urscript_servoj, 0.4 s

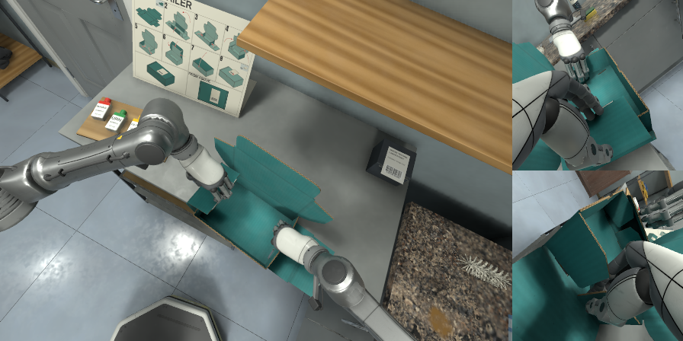R joints 79 75 -116 106 -23 4 68, 605 -264 30, 42 -7 -90, 17 99 0, 0, tips 17 41 134, 24 54 134, 7 55 136, -12 55 130. L joints 63 28 -45 89 91 -81 -41, 637 -14 106, 0 -1 -100, 24 97 0, 47, tips 14 -22 134, 24 -84 135, 6 -85 135, -11 -82 131. Torso joints 771. Base. Camera 452 -132 738, 41 2 -91, 31 -94 12
servoj([1.3734, 1.3174, -2.0177, 1.8492, -0.4072, 0.0700, 1.1831]) # right
rq_move(255) # right
set_thumb([0.017, 0.041, 0.134]) # right
set_index([0.024, 0.054, 0.134]) # right
set_middle([0.007, 0.055, 0.136]) # right
set_ring([-0.012, 0.055, 0.130]) # right
servoj([1.1055, 0.4923, -0.7907, 1.5459, 1.5936, -1.4097, -0.7183]) # left
rq_move(141) # left
set_thumb([0.014, -0.022, 0.134]) # left
set_index([0.024, -0.084, 0.135]) # left
set_middle([0.006, -0.085, 0.135]) # left
set_ring([-0.011, -0.082, 0.131]) # left
set_torso([0.771])
set_base([0.000, 0.000, 0.0000])

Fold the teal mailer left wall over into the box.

servoj([1.3652, 1.3158, -2.0132, 1.8438, -0.4041, 0.0752, 1.1821]) # right
set_thumb([0.013, 0.073, 0.120]) # right
set_index([0.021, 0.037, 0.124]) # right
set_middle([0.006, 0.050, 0.133]) # right
set_ring([-0.011, 0.049, 0.128]) # right
servoj([1.1075, 0.4897, -0.7920, 1.5419, 1.5945, -1.4116, -0.7176]) # left
rq_move(133) # left
set_thumb([0.013, -0.018, 0.133]) # left
set_index([0.024, -0.085, 0.135]) # left
set_middle([0.006, -0.084, 0.135]) # left
set_ring([-0.011, -0.085, 0.131]) # left
set_base([0.000, 0.000, -0.0003])
